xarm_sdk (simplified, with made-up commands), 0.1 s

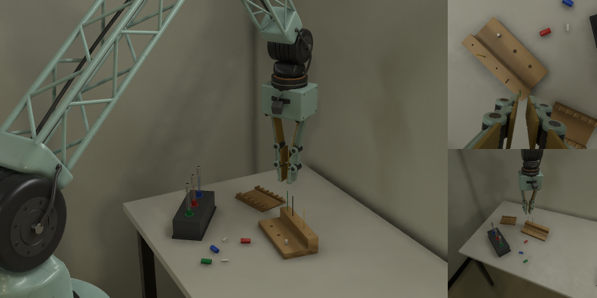R 499 -745 149, 1 1 -100, 87 50 1, 14. Base. Camera -929 69 895, 84 -38 -38, -42 -91 -3
arm.set_servo_cartesian([498.5, -744.9, 149.5, 179.4, -0.4, 119.9])
arm.set_gripper_position(68)
base.move(0.0, 0.0, 0.0)

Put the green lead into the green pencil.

arm.set_servo_cartesian([494.4, -747.9, 136.5, 180.1, 0.1, 119.9])
base.move(-0.1, 0.0, 0.0)
